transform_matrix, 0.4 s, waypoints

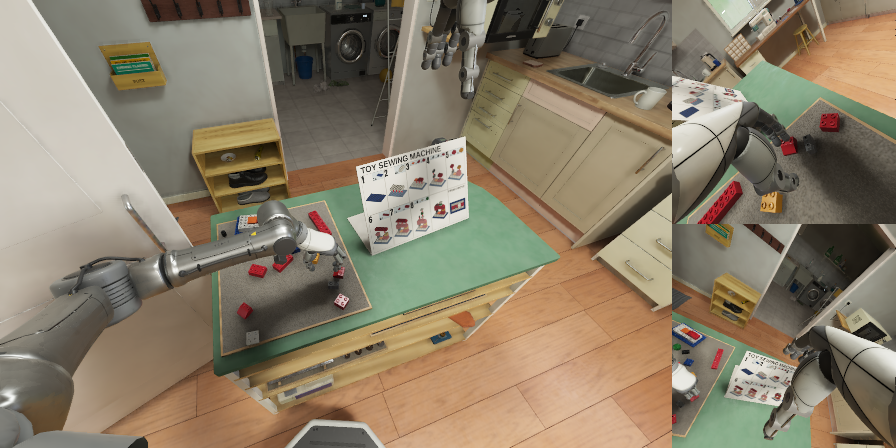R 585 -145 590, 0 0 -100, 99 16 0, 104, tips 9 -10 133, 25 112 135, 6 113 135, -11 113 131. L 564 58 71, 0 0 -100, -19 98 0, 52, tips 13 -17 134, 25 -84 135, 7 -85 135, -11 -44 71. Base. Camera 136 3 735, 67 3 -74, 4 -100 0
right matrix: -0.159 0.987 0.001 0.585 0.987 0.159 0.001 -0.145 0.001 0.001 -1.000 0.590; gripper: 0.104; thumb: 0.009 -0.010 0.133; index: 0.025 0.112 0.135; middle: 0.006 0.113 0.135; ring: -0.011 0.113 0.131
left matrix: -0.981 -0.193 0.003 0.564 -0.193 0.981 -0.001 0.058 -0.003 -0.001 -1.000 0.071; gripper: 0.052; thumb: 0.013 -0.017 0.134; index: 0.025 -0.084 0.135; middle: 0.007 -0.085 0.135; ring: -0.011 -0.044 0.071
base: 0.000 0.000 0.000

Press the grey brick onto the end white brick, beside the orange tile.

right matrix: -0.159 0.987 0.002 0.585 0.987 0.159 0.002 -0.145 0.001 0.002 -1.000 0.590; middle: 0.007 0.113 0.135
left matrix: -1.000 0.015 -0.004 0.535 0.015 1.000 0.000 0.029 0.004 0.000 -1.000 0.055
